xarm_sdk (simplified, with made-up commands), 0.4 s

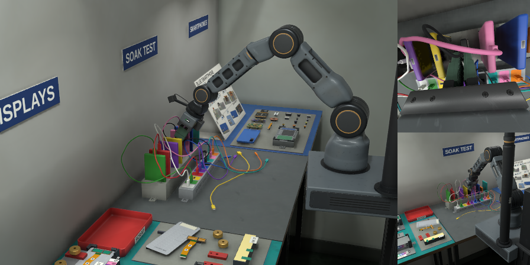R 639 -84 154, 50 -4 -87, -10 -100 -1, 6. Base. Camera 199 1641 802, 20 -92 -34, -98 -21 0
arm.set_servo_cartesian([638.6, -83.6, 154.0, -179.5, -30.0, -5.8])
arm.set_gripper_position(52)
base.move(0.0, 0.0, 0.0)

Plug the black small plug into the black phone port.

arm.set_servo_cartesian([637.6, -85.3, 146.2, -179.5, -29.9, -5.8])
arm.set_gripper_position(0)
base.move(0.1, 0.0, 0.0)
